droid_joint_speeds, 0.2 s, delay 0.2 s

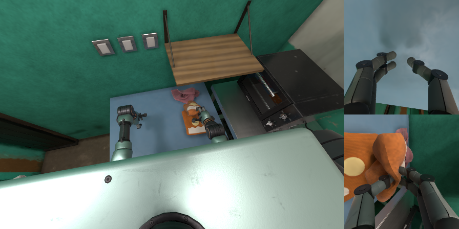R joints -29 2 113 0 -28 3, 443 -248 183, 82 -1 -57, 57 -1 82, 1, tips 0 -19 144, 12 0 146, -12 -3 145. L joints 6 -8 78 -2 -76 0, 476 163 70, 14 -9 -99, -99 1 -14, 21, tips 0 20 145, 12 -19 147, -12 -19 147. Torso joints 926. Base. Head -10 64. Camera 113 -11 866, 43 -8 -90, -17 -99 0

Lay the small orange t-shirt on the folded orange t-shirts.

[0.00, 0.01, -0.02, 0.00, 0.02, 0.00, 1.00, 0.000, 0.000, 0.000, 0.000, 0.000, 0.000, 0.000, 0.000, 0.000, 0.01, 0.00, -0.01, 0.00, 0.00, 0.00, 0.83, 0.000, 0.000, 0.000, 0.000, 0.000, 0.000, 0.000, 0.000, 0.000, 0.000, 0.000, 0.000, 0.00, 0.00, 0.00]
